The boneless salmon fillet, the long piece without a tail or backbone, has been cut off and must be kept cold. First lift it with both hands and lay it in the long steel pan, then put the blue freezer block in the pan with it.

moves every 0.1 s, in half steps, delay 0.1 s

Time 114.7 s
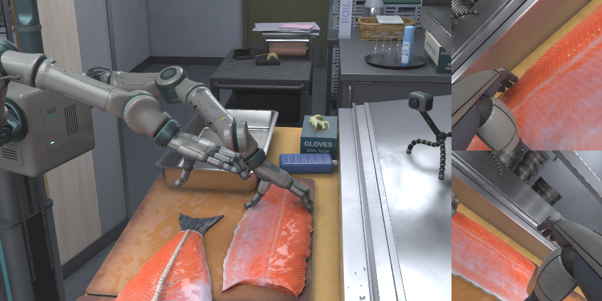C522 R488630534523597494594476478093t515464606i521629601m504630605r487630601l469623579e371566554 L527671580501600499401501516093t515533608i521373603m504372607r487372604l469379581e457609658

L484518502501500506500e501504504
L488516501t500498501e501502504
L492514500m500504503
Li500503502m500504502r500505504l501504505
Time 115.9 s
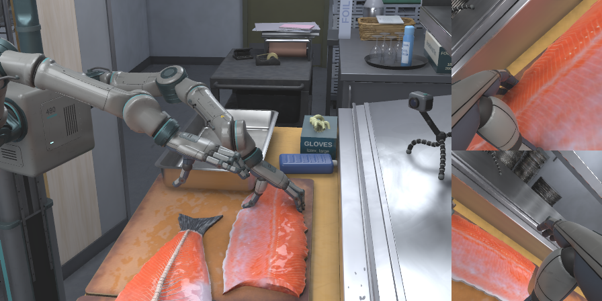C522 R488630534524597494594476478093t515464606i521629601m504630605r487630601l469623579e371566554 L525670580498600500401498515093t515520615i520385610m504380610r487379609l471385587e457609659

L502500500t501481508i501508504m500504503r500503502
Lt501482507l500501501
Lt501483505i500507503m500503502r500502502l500502502
Lt501482505i500508504m500503502r500503502l500503503
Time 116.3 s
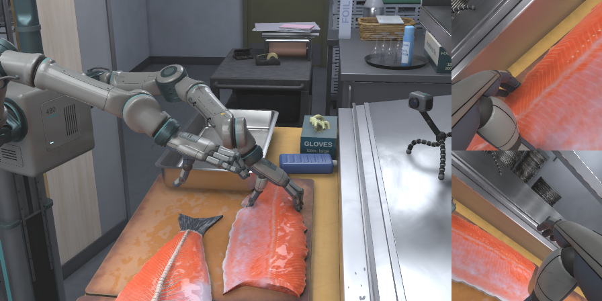C522 R488630534524597494594476478093t515464606i521629601m504630605r487630601l469623579e371566554 L525669581497600500401497515093t515513620i520389612m504384613r487382612l471387589e457608659

Lt501480505i500508504m500504502r500503502
Lt501479504i500508504m500503502r500503502l500503502
Lt501478503i501509503m500503502l500502502
L504512499501502498500t501477503i501510504m500504503r500503502l500503502
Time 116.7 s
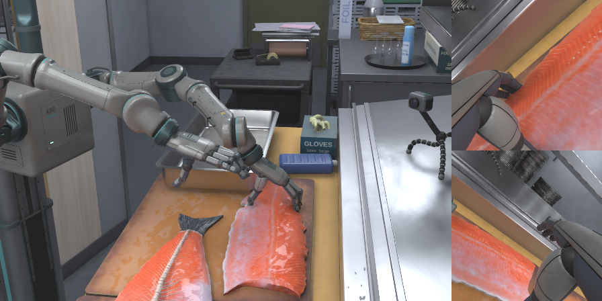C522 R487630534524597494594476478093t515464606i521629601m504630605r487630601l469623579e371566554 L524668581497600500401497515093t515509622i520392614m504388615r487385614l471390592e457608659

L504512499t501478502i501510504r500504502l500503502
L504512499500500498500t501478501i500511504m500504502r500504503l500503503
L504510499500500498500t501478501i500511504m500505502r500504503l500503502
L504510499t501479501i500512504m500505502r500504502l500503502
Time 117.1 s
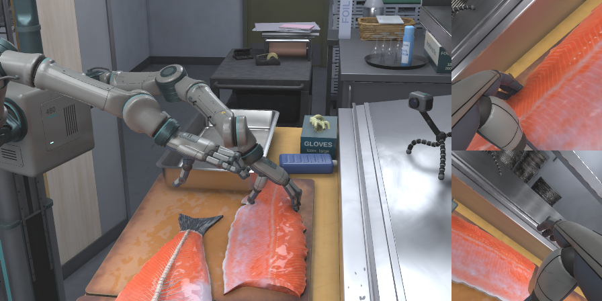C522 R488630534524597494594476478093t515464606i521629601m504630605r487630601l469623579e371566554 L525668581496600500401496515093t515503622i520395616m504391618r487388616l471394595e457608659

L503508497t501480501m500505502r500504502l500503502
Lt501480501i500512503m500505502r500504502
Lt500480500m500505502r500504502l500502502
Lt500480500i501512503m500505502r500504502l500502502
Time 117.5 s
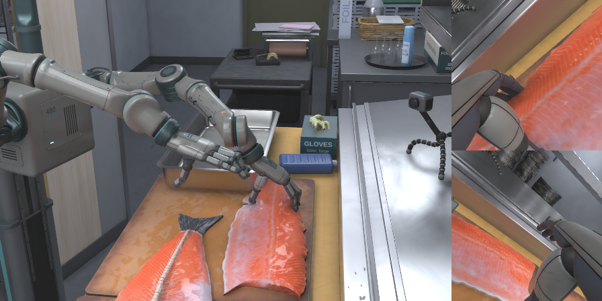C522 R488630534524597494594476478093t515464606i521629601m504630605r487630601l469623579e371566554 L525668580497600500401497515089t516500623i520397618m504394620r487391618l472397597e457608658

Lt500474500i501517505m500510504r500509501l500505503
Lt501474500i501518505m500511504r501510501l500505503
Lt501474500l500505503
L500512500t501473498i500519504m500512502r501509501l500505502
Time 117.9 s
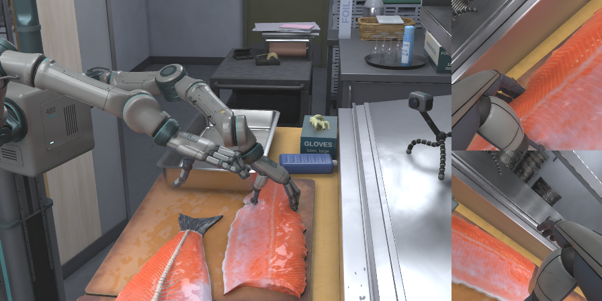C522 R488630534524597494594476478093t515464606i521629601m504630605r487630601l469623579e371566554 L525667580498600500401498515081t516496624i520402620m504398623r487397619l472402601e457607659

Lt501473497
Lr500507501
L498512499t501473496i500518502m500511500r500508501l500503501
Lt501473496i500518502m500512500r500509501l500503502
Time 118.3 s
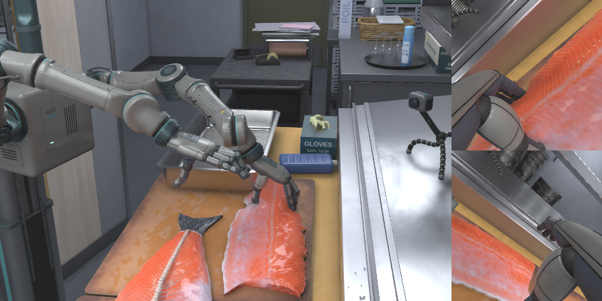C522 R488630534524597494594476478093t515464606i521629601m504630605r487630601l469623579e371566554 L525667580499600500401499515073t516492623i520405622m504402623r487401619l472406602e457607659

Lt501473495r500509501l500503502
Lt501474495i500519502m500511500r500509500l500503502
Lt500477494i500521501m500512499r500510500l501505502
L496512499m500512499r501509500l501505502
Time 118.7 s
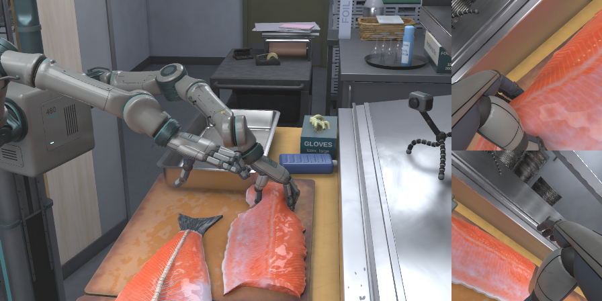C522 R488630534523597494594476478093t515464606i521629601m504630605r487630601l469623579e371566554 L526667580499600500401499515053t517478621i520412623m504409623r487408619l472411604e457607659

Lt500483496i500518501m500511500r500508500l500504501
Li501517500m500510500r500507500l500504501
Lt500486497i501517499m500509500r500506500l500504501
Lt500486496m500509500r500505500
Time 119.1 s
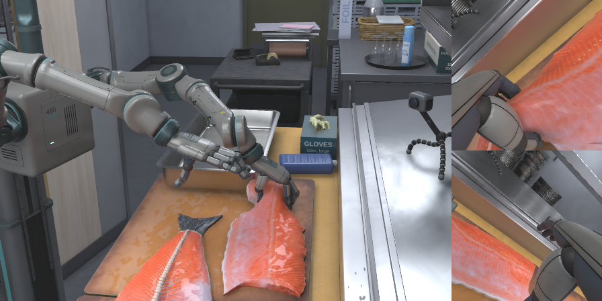C522 R488630534523597494594476478093t515464606i521629601m504630605r487630601l469623579e371566554 L526667580499600500401499515039t517471620i520419624m504415622r487416619l472416606e457607659

Li500516498m500509499r500505500l500504501
Lt501487495i500517498m500508499r500506500l500504501
L494510500500502502500t501487496i500518498m500507500r500506500l500505501
Lt501485494i500522497m500509499r500509500l500508501
